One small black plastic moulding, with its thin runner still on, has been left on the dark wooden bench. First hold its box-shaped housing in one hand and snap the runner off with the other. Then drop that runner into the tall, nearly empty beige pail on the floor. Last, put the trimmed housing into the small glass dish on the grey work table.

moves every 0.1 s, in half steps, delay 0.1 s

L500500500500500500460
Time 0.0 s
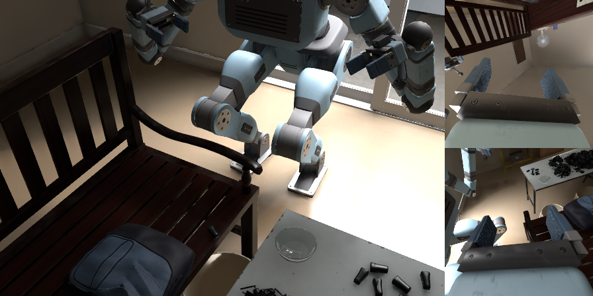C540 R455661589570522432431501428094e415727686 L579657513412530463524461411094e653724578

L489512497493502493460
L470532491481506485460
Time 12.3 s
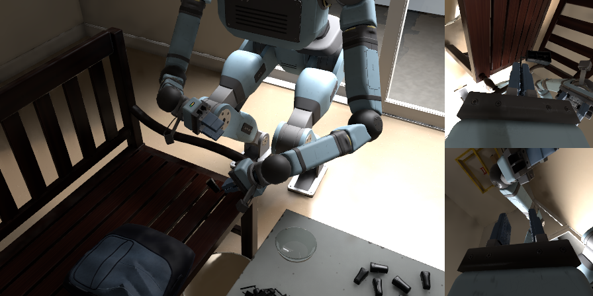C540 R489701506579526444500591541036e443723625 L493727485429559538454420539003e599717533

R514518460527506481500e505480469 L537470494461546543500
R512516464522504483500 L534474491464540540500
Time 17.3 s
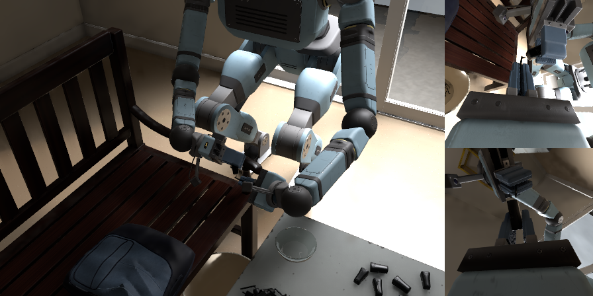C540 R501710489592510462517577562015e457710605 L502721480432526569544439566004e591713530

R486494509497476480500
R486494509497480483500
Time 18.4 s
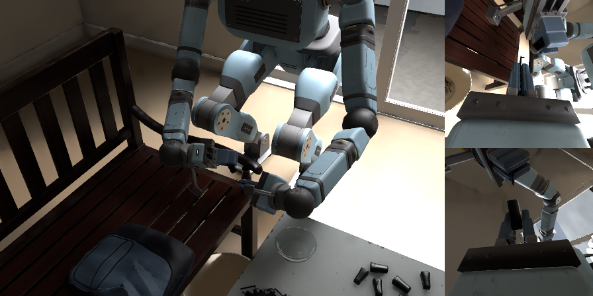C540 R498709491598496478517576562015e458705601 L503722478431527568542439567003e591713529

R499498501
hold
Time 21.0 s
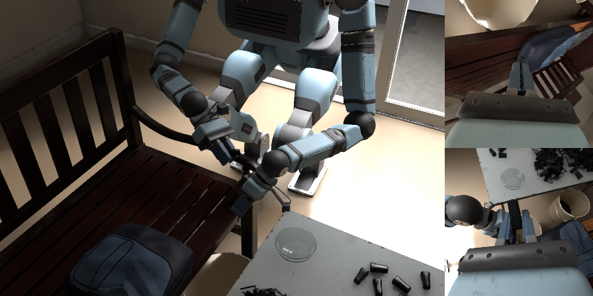C540 R494701479551552431432476431015e439700603 L495752478441575470470445422003e597733556

R503500500500500500500 L471554455525454491500
R500500500 L475546459521462493500
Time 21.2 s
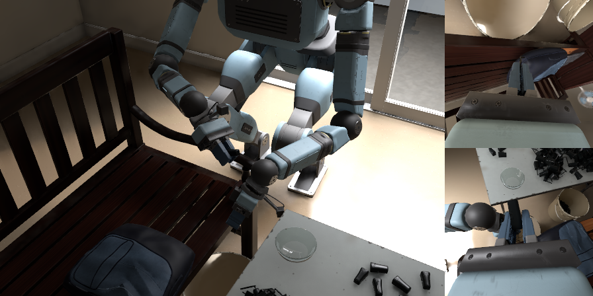C540 R494701479551552431432476431015e439700603 L492759473450581468484455412003e587733556

L481538468518470493500
L488522480510484496500
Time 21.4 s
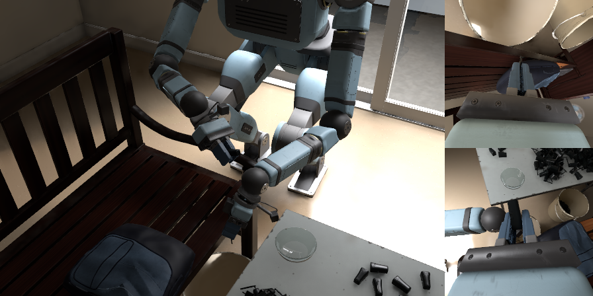C540 R494701479551552431432476431015e439700603 L489765467459585468499465406003e575730554

hold
hold
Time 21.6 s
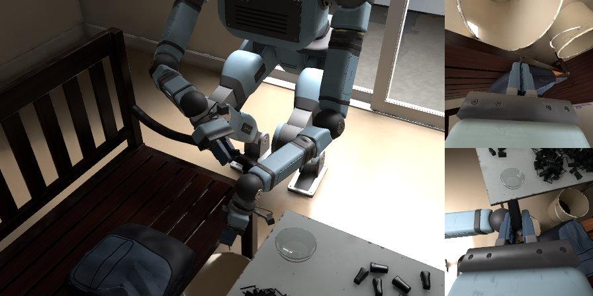C540 R494701479551552431432476431015e439700603 L488767466461587469503467406003e574729553

hold
L500500500500500500531
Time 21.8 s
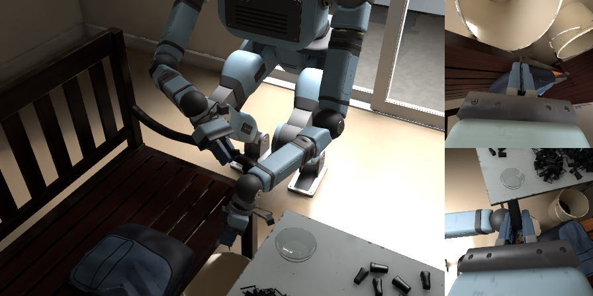C540 R494701479551552431432476431015e439700603 L488767466461587469503467406003e574729553

hold
hold
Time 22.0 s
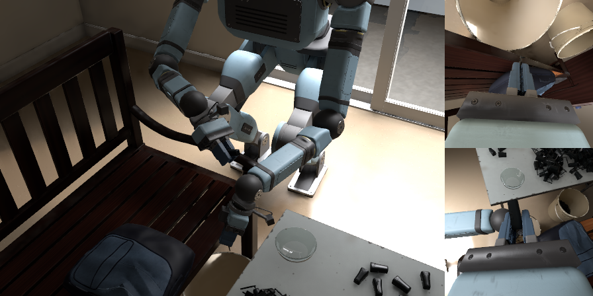C540 R494701479551552431432476431015e439700603 L488767466461587468503467406006e574729553

hold
hold
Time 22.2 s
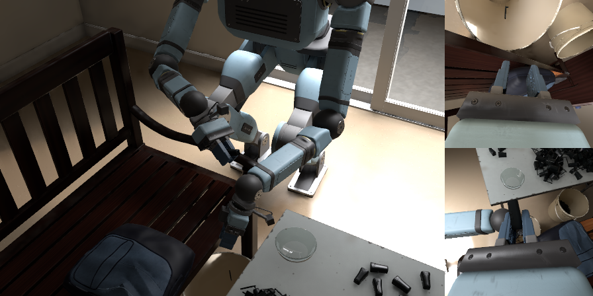C540 R494701479551552431432476431015e439700603 L488767466461587468503467406034e574729553

hold
L499474499506502511500e510498493
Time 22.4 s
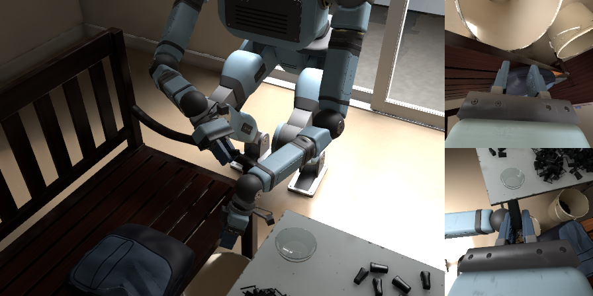C540 R494701479551552431432476431015e439700603 L488767466461587468503467406034e574729553

L498446493512506525500
L498422484517512531500
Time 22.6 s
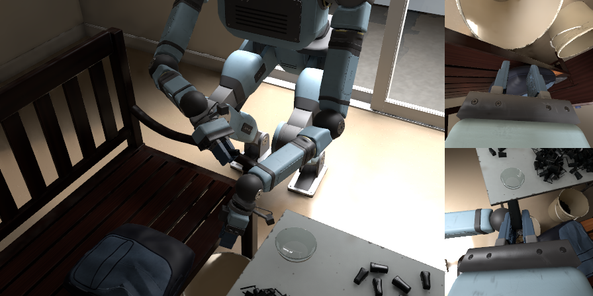C540 R494701479551552431432476431015e439700603 L487765466458586470504469405034e575729553

R500500500 L500408480525516529500
L505396469523524519500
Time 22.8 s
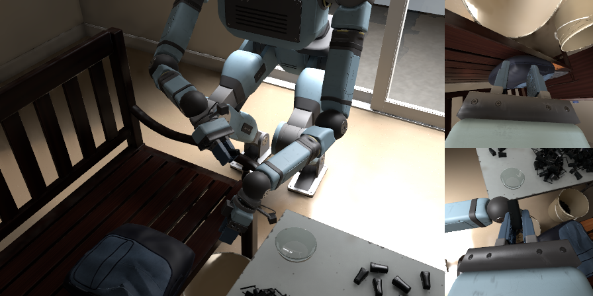C540 R494701479551552431432476431015e439700603 L487754463444581481502478402034e575727549

L513392457517534505500
L523392450503542489500
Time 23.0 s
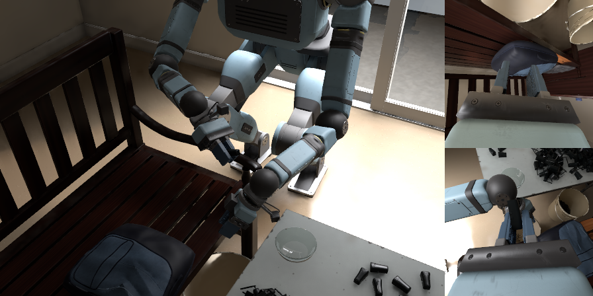C540 R494701479551552431432476431015e439700603 L488745461439579490496484401034e575724545

L532394456488546480500
L536390482486544486500e520444439
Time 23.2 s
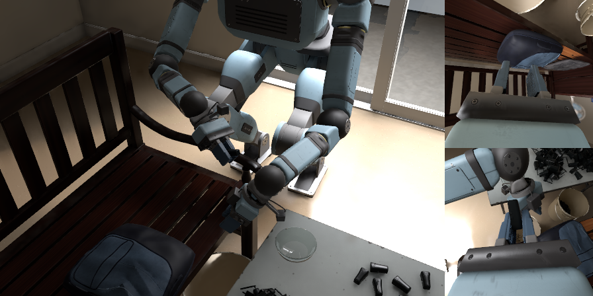C540 R494701479551552431432476431015e439700603 L491730454443582502475485404034e574712531

L538388512490542496500
L537390539494538506500
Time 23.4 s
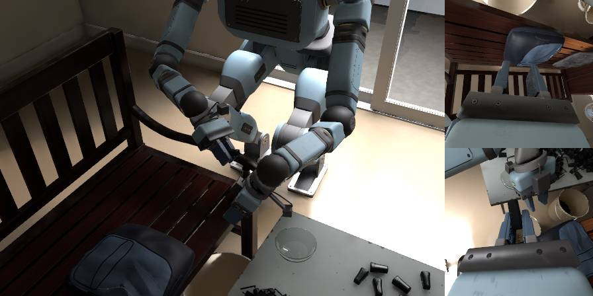C540 R494701479551552431432476431015e439700603 L495718454447584507459482411034e577708527

L533392555499534510500
L529400562502530513500e539490485
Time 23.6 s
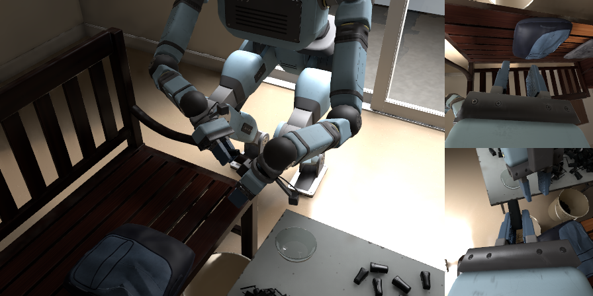C540 R494701479551552431432476431015e439700603 L500706458446583513448479418034e580707526

L524410565503528514500e565476474
L511438563503524511500e565474474
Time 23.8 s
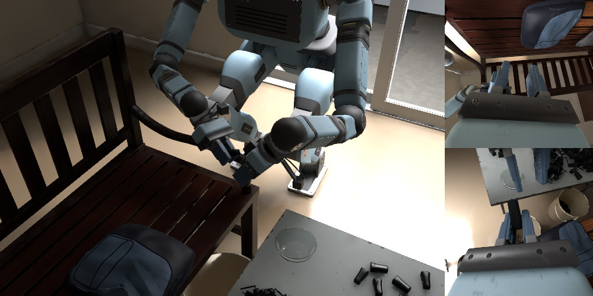C540 R494701479551552431432476431015e439700603 L502697464444581518441477422034e583707524

L494470558504520507500e549480481
L479508541504512504500e530492492
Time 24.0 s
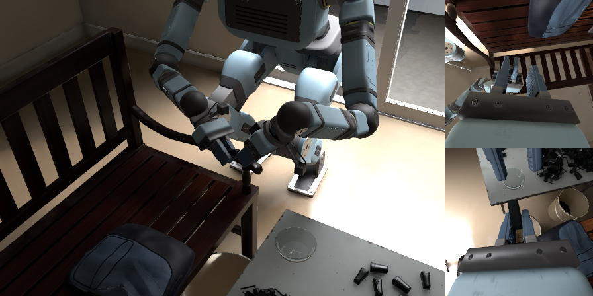C540 R494701479551552431432476431015e439700603 L504689471443579524435475428034e590703521

L471534525e506508506
L471540516e493516513
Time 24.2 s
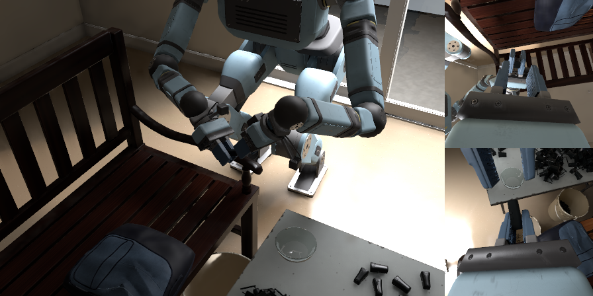C540 R494701479551552431432476431015e439700603 L502689475443578528432474432034e594702520

L476530510
L489516506
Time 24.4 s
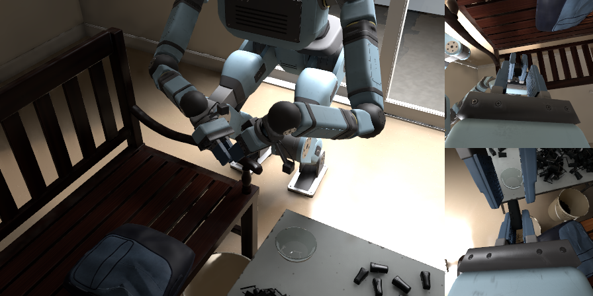C540 R494701479551552431432476431015e439700603 L498695477443577528432475431034e592704522

hold
L500500500
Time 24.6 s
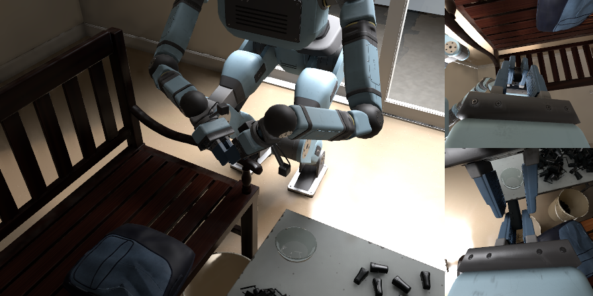C540 R494701479551552431432476431015e439700603 L497696478443577528432475431034e592705522

hold
L500500500500500500473
hold
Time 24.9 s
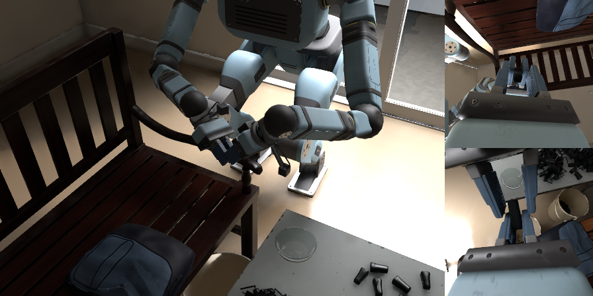C540 R494701479551552431432476431015e439700603 L497696478443577528432475431034e592705522

hold
hold
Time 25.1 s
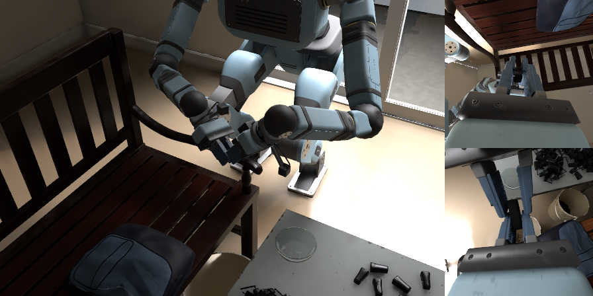C540 R494701479551552431432476431015e439700603 L497696478443577528432475431014e592705522

hold
hold
R500500500500500500523
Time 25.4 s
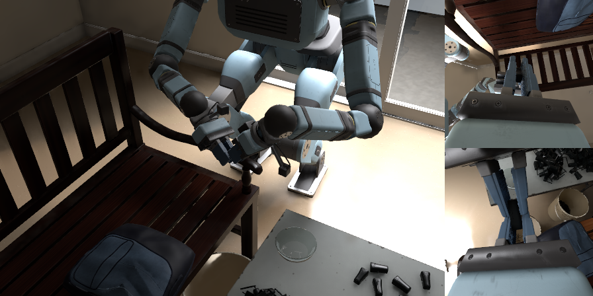C540 R494701479551552431432476431015e439700603 L497696478443577528432475431014e592705522

hold
hold
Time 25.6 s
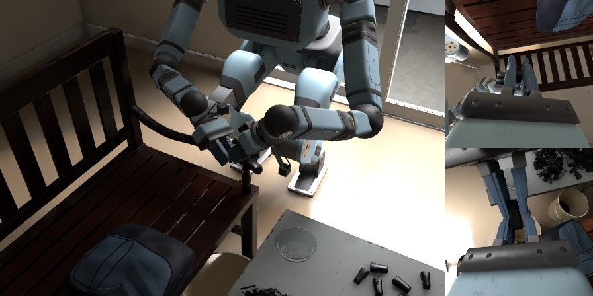C540 R494701479550552431431476431031e439700603 L497696478443577528432475431014e592705522

hold
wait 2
R492492511 L515494487501492501500
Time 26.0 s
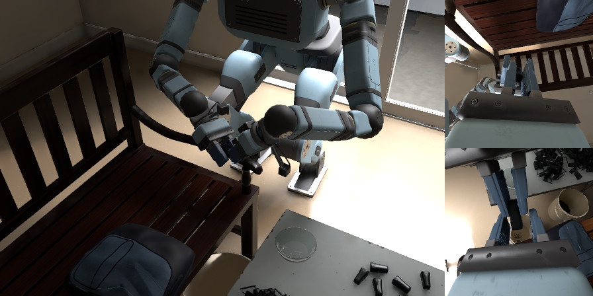C540 R494701479551552431432476431038e439700603 L497696478443577528432475431014e592705522

R485484521 L532492473503484500500
R481480526 L546508458506470497500
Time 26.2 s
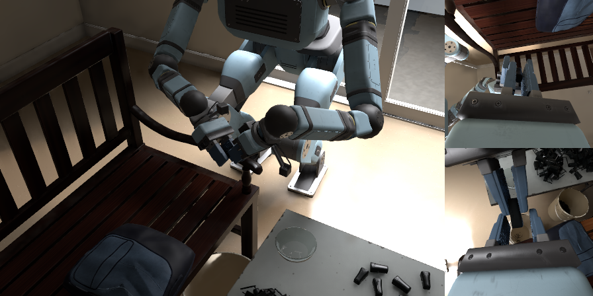C540 R493700481550552431431476431038e437701604 L499695476441577526435475428014e595705522

R481480526 L553530443510456496500
R483484523 L561546431513446496500
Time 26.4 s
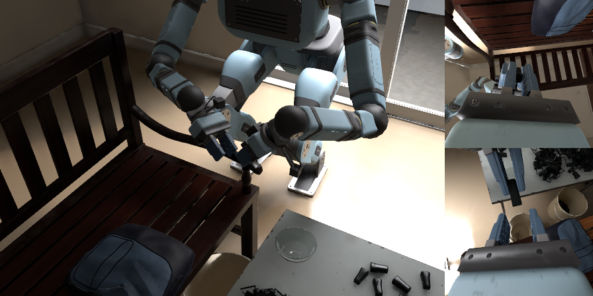C540 R490698484550552431431476431038e434701606 L505697471440577521445478420014e599706523

R488486519 L562556427514440494500
R493492510 L564560425513438496500
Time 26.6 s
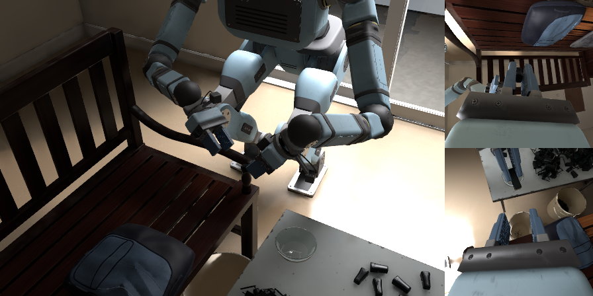C540 R489696485550552431431476431038e433701607 L510701465438577514458482411014e601707524

L560558430513440498500
L556552437513444498500
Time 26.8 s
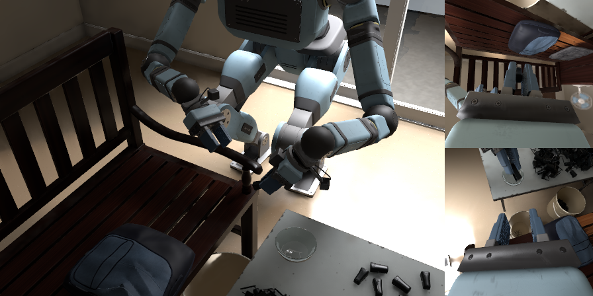C540 R488695487550552431432476431038e432701608 L518709455437578501485489402014e607710527

L549546444510450498500
L542540451508458500500
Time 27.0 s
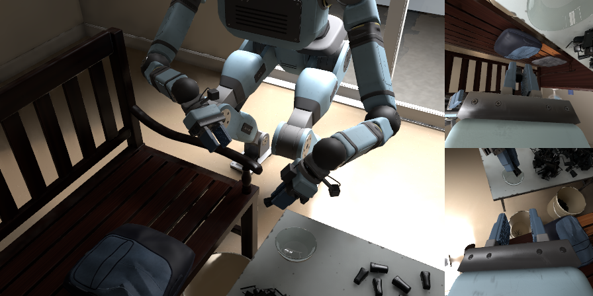C540 R488695487551552431432476431038e432701608 L524715448438578492506494400014e608711529

L535536458507466501500
L529528467506472500500
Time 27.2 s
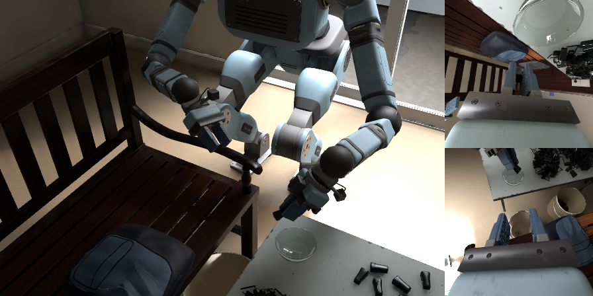C540 R488695487551552431432476431038e432701608 L528718444439578486518497402014e609712529

L522520474503478500500
L513510487503488500500
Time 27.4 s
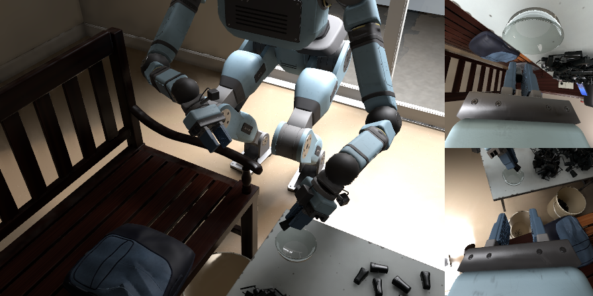C540 R488695487551552431432476431038e432701608 L531721440441579482529499404014e609713530

L503504497
hold
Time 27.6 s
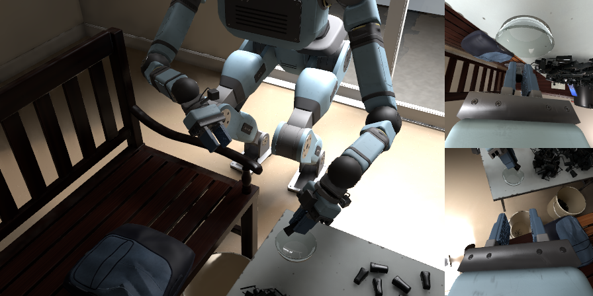C540 R488695487551552431432476431038e432701608 L533723438442579480534500406014e609713530

hold
L499522501501500496500e504498499
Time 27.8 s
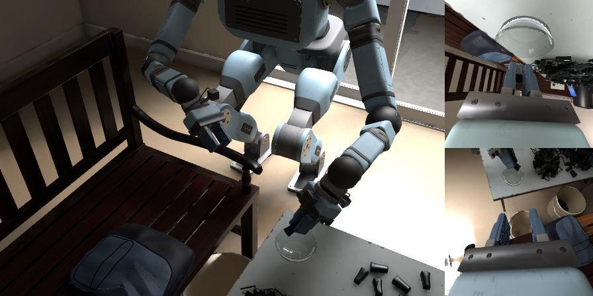C540 R488695487551552431432476431038e432701608 L533723438442579480534500406014e609713530

L497542500503500491500
L500550500501500493500
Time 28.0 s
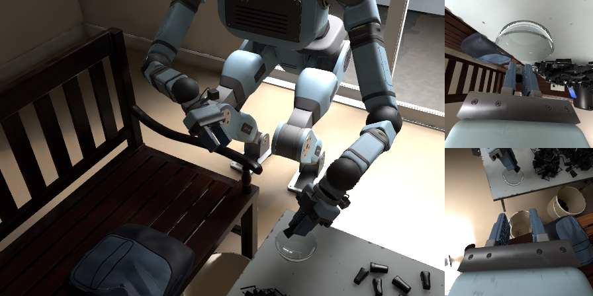C540 R488695487551552431432476431038e432701608 L533726438444580480534500406014e610713530

L499546501501500496500
L500538500
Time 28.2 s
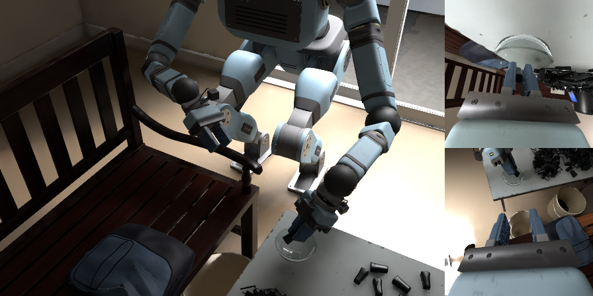C540 R488695487551552431432476431038e432701608 L532733438446582481534500406014e609714531

L500528500
L500516500
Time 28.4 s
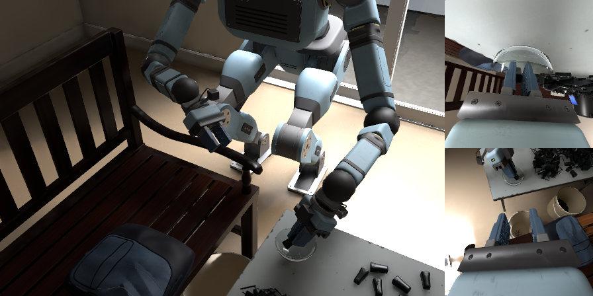C540 R488695487551552431432476431038e432701608 L533736438446582481534500406014e608714532

hold
hold
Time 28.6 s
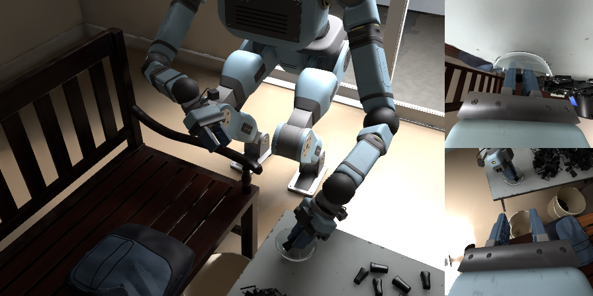C540 R488695487551552431432476431038e432701608 L532737438446582481534500406014e608715532

hold
L500500500500500500510
L500500500500500500509
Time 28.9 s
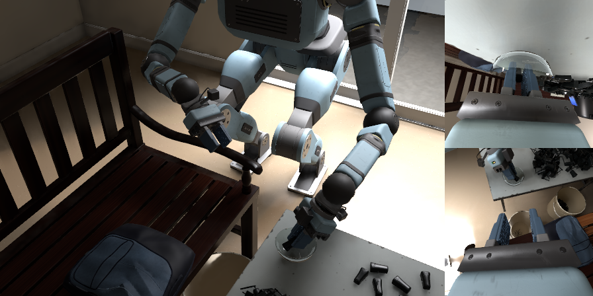C540 R488695487551552431432476431038e432701608 L532737438446582481534500406014e608715532

hold
hold
